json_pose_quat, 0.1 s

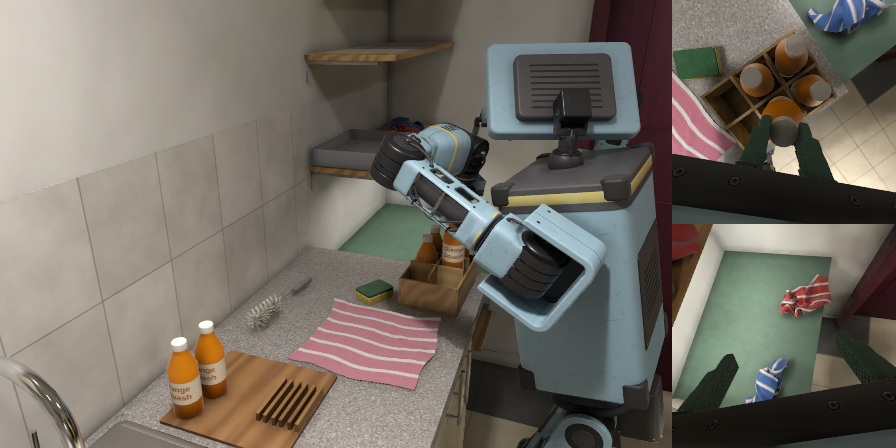R 407 -550 1284, 35 -50 -79, -82 -58 0, 110. L 333 -113 1151, 20 -14 -97, -60 -80 0, 29. Base. Camera -213 1161 1659, 56 -75 -36, -81 -59 -2
{"right": {"position": [0.407, -0.550, 1.284], "rotation": [0.149, 0.841, -0.434, 0.287], "gripper": 0.110}, "left": {"position": [0.333, -0.113, 1.151], "rotation": [0.037, 0.941, -0.316, 0.117], "gripper": 0.029}, "base": [0.000, 0.000, 0.000]}

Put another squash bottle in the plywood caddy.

{"right": {"rotation": [0.148, 0.841, -0.433, 0.288]}, "left": {"position": [0.333, -0.113, 1.121], "rotation": [0.037, 0.941, -0.316, 0.116], "gripper": 0.000}}
